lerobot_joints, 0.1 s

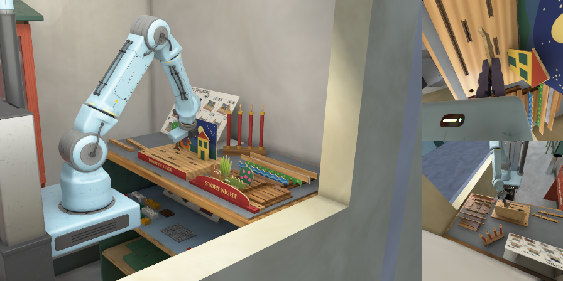R joints 4 31 13 119 54 21 33, 549 126 123, 29 41 -86, 95 -2 31, 3. Torso joints 586. Camera -467 -1150 603, 64 71 -28, 75 -67 1
{"j1.pos": 3.6, "j2.pos": 30.9, "j3.pos": 12.6, "j4.pos": 119.2, "j5.pos": 53.8, "j6.pos": 21.3, "j7.pos": 32.8, "grip.pos": 4, "t1.pos": 586.1}

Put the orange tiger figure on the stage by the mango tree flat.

{"j1.pos": 2.2, "j2.pos": 33.5, "j3.pos": 20.0, "j4.pos": 118.9, "j5.pos": 64.6, "j6.pos": 10.8, "j7.pos": 30.8, "grip.pos": 0, "t1.pos": 586.1}
